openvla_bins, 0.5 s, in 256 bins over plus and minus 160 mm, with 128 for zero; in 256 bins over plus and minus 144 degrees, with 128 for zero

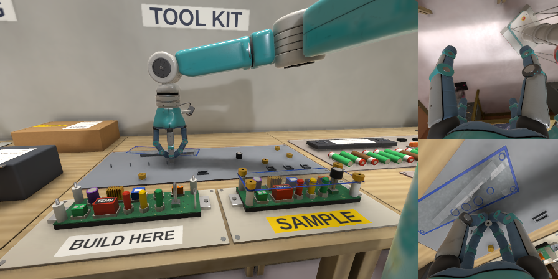R -102 38 476, -1 96 30, 21 29 -93, 7, tips 0 -10 122, 10 0 122, 0 10 122, -10 0 122. L -446 -24 -233, 0 96 29, 70 -21 68, 126, tips 0 73 123, 73 0 123, 0 -73 123, -73 0 123. Base. Head -46 17. Camera 1057, 0 -96 -29

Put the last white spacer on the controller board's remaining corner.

128 116 124 128 128 128 0 128 128 128 128 128 128 128 128 128 128 128 128 128 128 128 128 128 128 255 128 128 128 128 128 128 128 128 128 128 128 128 128 128 128 128 128
